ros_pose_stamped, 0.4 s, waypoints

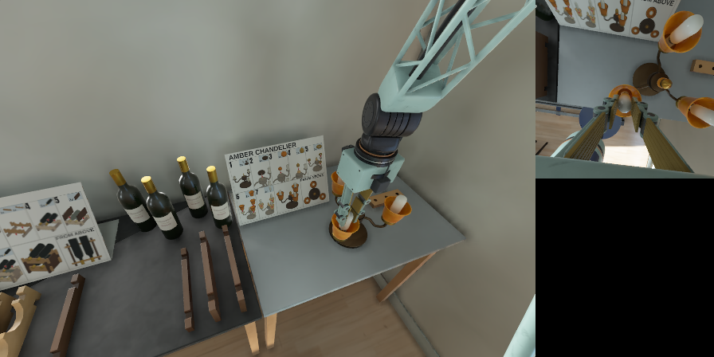R 524 113 224, 0 0 -100, 59 -81 0, 30. Base. Camera 59 233 780, 69 20 -69, 28 -96 0
pose: {position: {x: 0.5241, y: 0.1132, z: 0.2242}, orientation: {x: -0.951, y: -0.310, z: 0.001, w: 0.000}}
gripper: {position: 0.0305}
base: {forward: 0.0000, left: 0.0000, turn_left: 0.000}

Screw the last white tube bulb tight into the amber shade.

pose: {position: {x: 0.5241, y: 0.1132, z: 0.2242}, orientation: {x: -1.000, y: 0.028, z: 0.001, w: 0.001}}
gripper: {position: 0.0260}
base: {forward: 0.0000, left: 0.0001, turn_left: 0.000}
